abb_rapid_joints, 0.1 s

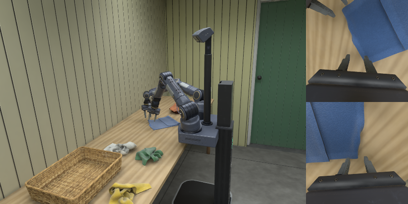R joints 29 70 48 64 -70 73 -110, 610 -260 862, 0 0 -100, 70 72 -1, 43. L joints -45 68 -11 79 -25 36 -23, 506 -130 885, 27 -2 -96, -95 -15 -26, 44. Torso joints 569. Base. Camera -322 1624 1612, 40 -87 -28, -91 -40 -5
T_ROB_R: MoveAbsJ [28.9,69.8,48.1,63.9,-70.2,73.5,-110.4], vmax, fine, tool0;
T_ROB_R: g_MoveTo 43.0;
T_ROB_L: MoveAbsJ [-44.7,68.0,-10.7,78.7,-24.8,35.9,-23.3], vmax, fine, tool0;
T_ROB_L: g_MoveTo 43.7;
Set_torso [569.3];
Set_base [0.0,0.0,0.0];

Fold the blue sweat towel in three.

T_ROB_L: MoveAbsJ [-42.6,67.5,-10.8,77.2,-16.9,42.7,-13.7], vmax, fine, tool0;
Set_base [0.0,-0.1,0.0];
